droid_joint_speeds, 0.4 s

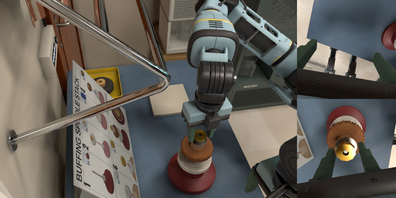R joints 159 46 -111 117 -64 86 159, 427 -206 200, 0 0 -100, -100 6 0, 45. L joints 149 22 -87 100 -61 98 -100, 428 57 276, 0 0 -100, 0 -100 0, 110. Torso joints 361. Base. Camera 730 188 828, -25 -65 -72, -94 34 2

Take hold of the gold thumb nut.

[-0.34, 0.07, 0.41, 0.00, -0.15, 0.23, -1.93, 0.59, 0.00, 0.00, 0.00, 0.00, 0.00, 0.00, 0.00, 0.00, 0.000, 0.000, 0.000, 0.000]
